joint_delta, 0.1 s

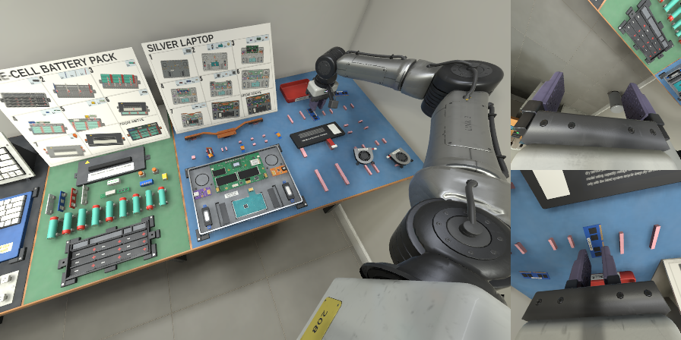R joints 71 83 -87 81 91 -74 -155, 420 -648 51, -1 0 -100, 46 89 0, 20. L joints 125 60 -112 93 107 -98 31, 511 403 334, 0 0 -100, 0 -100 0, 94. Torso joints 302. Base. Head -48 62. Camera 203 -48 612, 31 -35 -88, -74 -67 0

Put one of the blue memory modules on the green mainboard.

R493497498495503510496500 B500500500 E500500
